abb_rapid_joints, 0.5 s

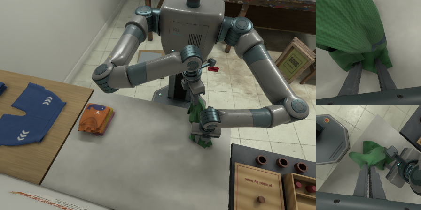R joints 89 7 -70 115 -87 96 -13, 434 105 218, 0 22 -98, 86 49 11, 5. L joints 74 39 -83 114 -103 96 -100, 539 188 16, 0 7 -100, -10 99 7, 35. Torso joints 646. Base. Camera 882 56 875, -50 -15 -85, -25 97 -2
T_ROB_R: MoveAbsJ [88.7,7.5,-70.3,115.1,-87.0,96.2,-12.5], vmax, fine, tool0;
T_ROB_R: g_MoveTo 4.7;
T_ROB_L: MoveAbsJ [74.4,39.1,-82.8,114.0,-103.3,96.1,-100.5], vmax, fine, tool0;
T_ROB_L: g_MoveTo 34.7;
Set_torso [646.0];
Set_base [0.0,0.0,0.0];

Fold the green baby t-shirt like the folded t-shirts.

T_ROB_R: MoveAbsJ [87.0,10.2,-69.3,118.0,-88.2,94.3,-12.8], vmax, fine, tool0;
T_ROB_R: g_MoveTo 0.0;
T_ROB_L: MoveAbsJ [74.5,39.0,-83.4,113.8,-103.6,96.8,-100.3], vmax, fine, tool0;
T_ROB_L: g_MoveTo 26.6;
Set_base [0.0,-0.1,0.0];
